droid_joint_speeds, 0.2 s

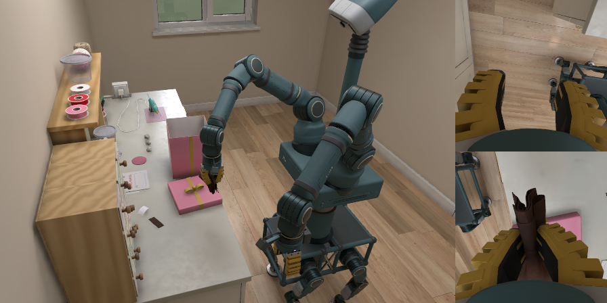R joints -12 52 20 86 -40 60 -41, 569 53 223, 0 0 -100, 100 4 0, 8. L joints 16 23 -23 95 -10 52 -31, 469 500 257, 0 0 -100, 0 -100 0, 52. Torso joints 104. Camera 815 1058 1038, -24 -80 -55, -96 28 2

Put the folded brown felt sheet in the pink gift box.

[0.30, -0.45, 0.04, 0.28, 0.09, 0.08, -0.30, 0.92, 0.00, 0.00, 0.00, -0.01, 0.00, 0.00, 0.00, 0.43, 0.000]
